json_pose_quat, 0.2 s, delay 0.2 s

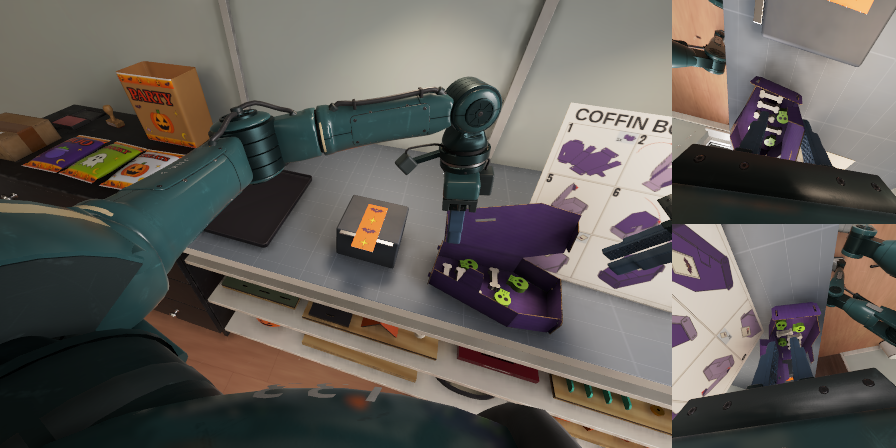R 545 -173 967, -12 51 -85, -97 -23 0, 18. L 517 53 940, -2 -19 -98, 97 23 -7, 42. Base. Head 31 45. Camera 99 42 1305, 61 37 -70, 52 -85 0
{"right": {"position": [0.545, -0.173, 0.967], "rotation": [0.169, -0.753, 0.598, 0.216], "gripper": 0.018}, "left": {"position": [0.517, 0.053, 0.940], "rotation": [0.048, 0.613, 0.784, -0.082], "gripper": 0.042}, "base": [0.000, 0.000, 0.000], "head": [0.547, 0.778]}

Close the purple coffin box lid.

{"right": {"position": [0.545, -0.172, 0.967]}, "left": {"position": [0.539, 0.011, 0.959], "rotation": [0.018, 0.614, 0.787, -0.055], "gripper": 0.037}}
